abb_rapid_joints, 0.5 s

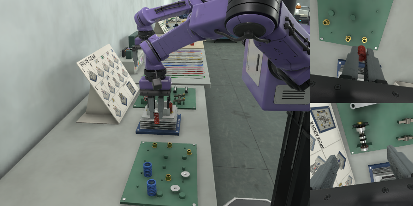R joints 130 40 48 87 -31 -95 -26, 555 -255 188, 0 0 -100, -100 3 0, 94. L joints 136 38 42 111 -39 -79 -17, 465 185 133, -1 2 -100, 100 -3 -1, 16. Torso joints 699. Base. Camera 379 941 496, 11 -91 -39, -99 -11 -3
T_ROB_R: MoveAbsJ [129.9,40.1,48.2,87.4,-30.7,-95.3,-25.9], vmax, fine, tool0;
T_ROB_R: g_MoveTo 94.0;
T_ROB_L: MoveAbsJ [136.0,38.3,42.3,111.4,-38.7,-79.2,-17.4], vmax, fine, tool0;
T_ROB_L: g_MoveTo 16.3;
Set_torso [699.1];
Set_base [0.0,0.0,0.0];

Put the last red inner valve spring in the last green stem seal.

T_ROB_R: MoveAbsJ [129.8,40.1,48.3,87.4,-30.8,-95.2,-25.9], vmax, fine, tool0;
T_ROB_L: MoveAbsJ [130.5,15.9,52.6,91.6,-25.1,-84.0,-12.5], vmax, fine, tool0;
T_ROB_L: g_MoveTo 12.5;
Set_torso [700.1];
